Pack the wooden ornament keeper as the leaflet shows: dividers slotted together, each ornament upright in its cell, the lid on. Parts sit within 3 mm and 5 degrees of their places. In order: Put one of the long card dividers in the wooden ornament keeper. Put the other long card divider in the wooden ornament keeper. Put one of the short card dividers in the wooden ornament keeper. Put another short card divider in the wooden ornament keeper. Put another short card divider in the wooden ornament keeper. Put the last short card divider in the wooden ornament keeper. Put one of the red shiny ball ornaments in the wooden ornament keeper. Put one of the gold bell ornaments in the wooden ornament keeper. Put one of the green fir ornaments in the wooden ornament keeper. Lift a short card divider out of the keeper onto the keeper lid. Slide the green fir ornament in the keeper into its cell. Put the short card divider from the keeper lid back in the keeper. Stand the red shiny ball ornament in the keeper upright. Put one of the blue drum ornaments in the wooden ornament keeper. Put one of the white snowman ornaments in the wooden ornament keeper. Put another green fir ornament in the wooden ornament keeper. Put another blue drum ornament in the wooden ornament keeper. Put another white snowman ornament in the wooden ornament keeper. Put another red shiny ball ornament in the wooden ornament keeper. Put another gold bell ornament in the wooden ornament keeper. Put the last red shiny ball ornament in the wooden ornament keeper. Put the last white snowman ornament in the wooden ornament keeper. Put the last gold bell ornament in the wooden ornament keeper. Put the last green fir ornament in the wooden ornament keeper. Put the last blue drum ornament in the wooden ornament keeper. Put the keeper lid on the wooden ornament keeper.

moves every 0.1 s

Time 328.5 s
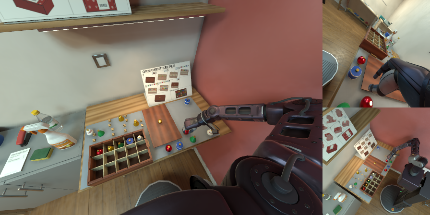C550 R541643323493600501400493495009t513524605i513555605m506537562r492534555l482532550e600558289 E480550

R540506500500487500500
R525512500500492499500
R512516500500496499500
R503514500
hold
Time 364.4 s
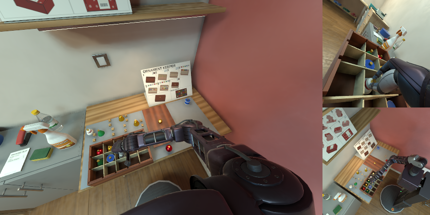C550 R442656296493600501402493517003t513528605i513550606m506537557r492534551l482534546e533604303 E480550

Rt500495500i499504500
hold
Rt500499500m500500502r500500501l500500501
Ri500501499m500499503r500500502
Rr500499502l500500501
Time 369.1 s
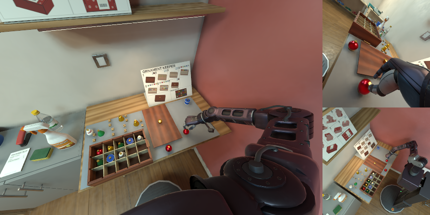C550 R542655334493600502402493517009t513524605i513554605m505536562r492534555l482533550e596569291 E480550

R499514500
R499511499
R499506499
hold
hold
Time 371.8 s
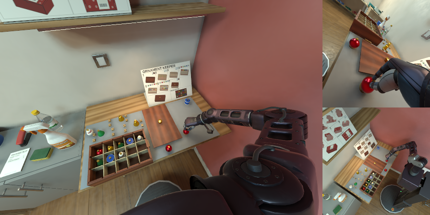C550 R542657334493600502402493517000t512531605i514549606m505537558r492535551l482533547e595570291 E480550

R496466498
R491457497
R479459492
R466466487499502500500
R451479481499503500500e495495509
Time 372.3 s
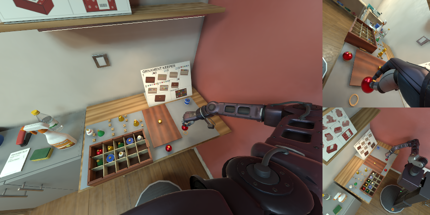C550 R535639332493600502402493518000t512531605i514549606m505537558r492535551l482533547e599561289 E480550

R441490478499504500500e487500519
R436497476500504500500e480509524
R435499475500504500500
R435499475500504501500
R436499476500504501500
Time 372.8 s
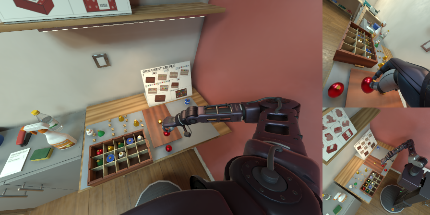C550 R505637320494600501403494524000t512531605i514549606m505537558r492535551l482533547e589568300 E480550

R437500476500504501500
R436500475500504500500
R437499475500504500500
R437499475500504500500e443533514
R444500478501504500500e445526510
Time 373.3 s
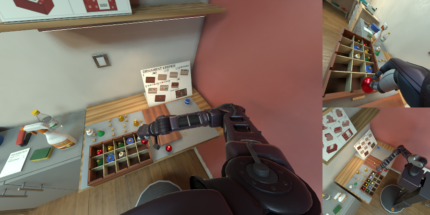C550 R473636308494600501405494530000t512531605i514549606m505537558r492535551l482533547e564586309 E480550

R452501481501503500500
R465505486
R475510489500501501500
R486515494
R493516497
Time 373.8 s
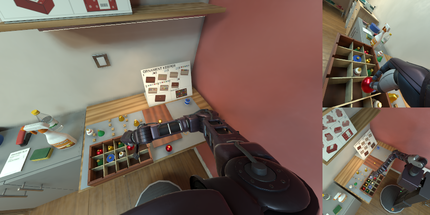C550 R457639302493600502406493533000t512531605i514549606m505537558r492535551l482533547e548595309 E480550

R498511498
hold
R500501499
hold
hold
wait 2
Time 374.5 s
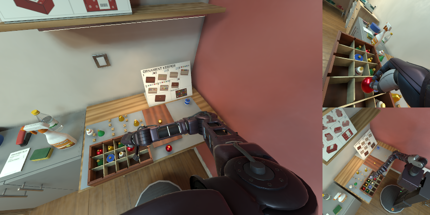C550 R457643302493600502406493533000t512531605i514549606m505537558r492535551l482533547e547596308 E480550

R498506499501500499500
R498514498
R498522498501500499500
R499524499
R499521499
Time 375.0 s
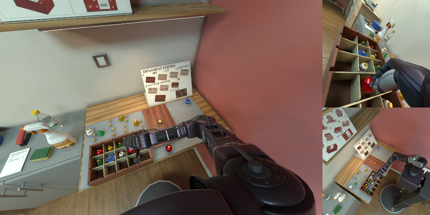C550 R456652301494600503406494533000t512531605i514549606m505537558r492535551l482533547e546599305 E480550

R499515499
R499511499
R499507499
hold
hold
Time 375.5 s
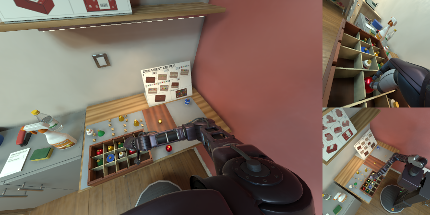C550 R456656301494600503406494533000t512531605i514549606m505537558r492535551l482533547e546602304 E480550

hold
Rt500502499i500497499
Rt501500500i500499500
Rt500498500i500502500
Rt500496500i500505500
Rt500494500i500506500m500500501r500500501l500500501
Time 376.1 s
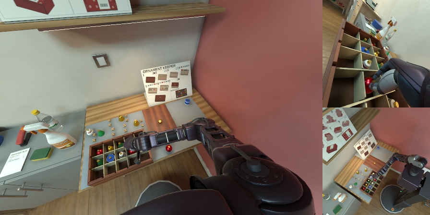C550 R456656301494600503406494533003t513528605i514551606m505537558r492535551l482533547e546602304 E480550

Rt500496500i499504500m500500502r500500502
Rr500499503l500500501
Ri499499499m500500502l500500501
Rm500500502r500500502l500500501
Rl500500501
Rm500500501r500500501l500500501
Rm500500501
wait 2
R499492500
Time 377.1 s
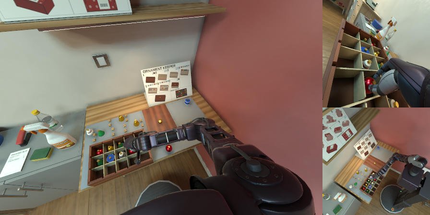C550 R456656301494600503406494533009t513524605i513554605m505536562r492534555l482533549e546602304 E480550

R499482502e500490509
R499472511500501500500
R498469523500503500500
R497476540500507500500
R497487554500512500500
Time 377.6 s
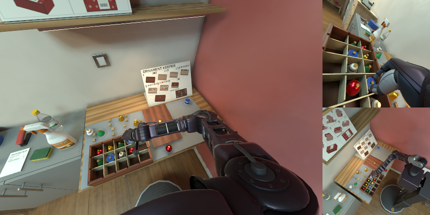C550 R456644310494600503408493537009t513524605i513554605m505536562r492534555l482533549e546594310 E480550

R497495562500514500500
R496498564500514500500e489487510
R496499563501513500500e486487510
R497500559501512500500
R498504549501510500500
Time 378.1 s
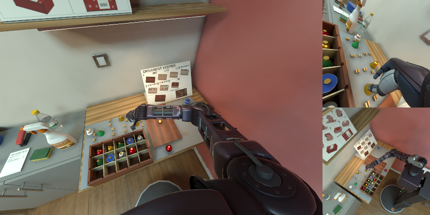C550 R455643342495600504418494558009t513524605i513554605m505536562r492534555l482533549e541588314 E480550

R498509537501508500500
R498514521501505500500
R499516509
R499511501
hold
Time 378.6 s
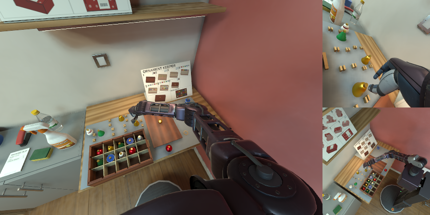C550 R454649353495600504423494564009t513524605i513554605m505536562r492534555l482533549e535589313 E480550

hold
hold
hold
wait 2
R500507498500500501500
R499515498
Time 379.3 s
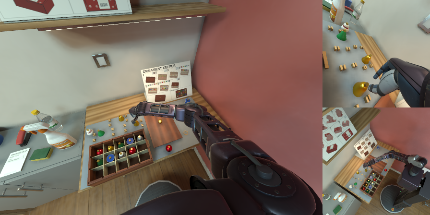C550 R454651353495600505423493564009t513524605i513554605m505536562r492534555l482533549e535590313 E480550

R499518498
R499516499
R500513499500500500500
R499511499
hold
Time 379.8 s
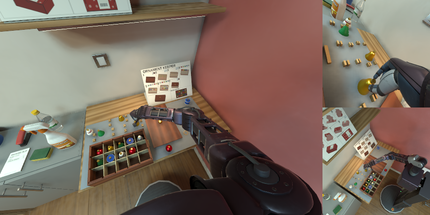C550 R454658353494600504423493564009t513524605i513554605m505536562r492534555l482533549e533593311 E480550

R499502499
hold
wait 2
Rt500506499i501496500
hold
Rt500506500i500496500
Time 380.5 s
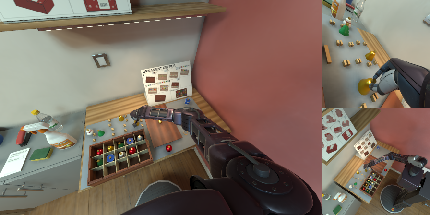C550 R454658353494600504423493564004t513528604i513552605m505536562r492534555l482533549e532594311 E480550

Rt500504500i500497500
Rt500502499i500496499m500500499
Rt501503498m500500498r500500498l501500499
Rt501505498i501493498m500500497l501500498
Rt501506499i501494499m500500497r500500497
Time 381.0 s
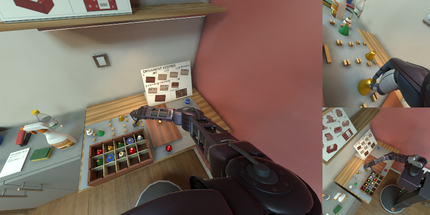C550 R454658353494600504423493564002t513529604i513550605m505536560r492534554l482533548e532594311 E480550

Rt500506499i501495499l500500498
Rm500500498
hold
R499498499r500501499
R499491499
